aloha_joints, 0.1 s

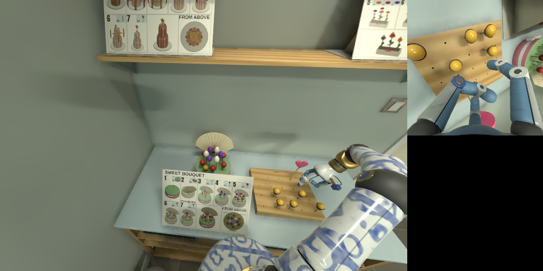R joints 53 55 20 65 3 83 -88, 481 -282 981, -8 47 -88, 67 68 31, 48, tips 0 28 103, 29 17 147, -30 17 147. Torso joints 593. Base. Camera 25 161 1628, 76 10 -64, 12 -99 0
[0.918, 0.963, 0.346, 1.130, 0.052, 1.456, -1.531, 0.34, 0.000, 0.028, 0.103, 0.029, 0.017, 0.147, -0.030, 0.017, 0.147, 0.593, 0.000, 0.000, 0.000]

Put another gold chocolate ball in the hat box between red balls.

[0.925, 1.065, 0.315, 0.966, 0.039, 1.542, -1.523, 0.34, 0.000, 0.029, 0.103, 0.030, 0.017, 0.148, -0.030, 0.017, 0.146, 0.593, 0.000, 0.000, 0.000]
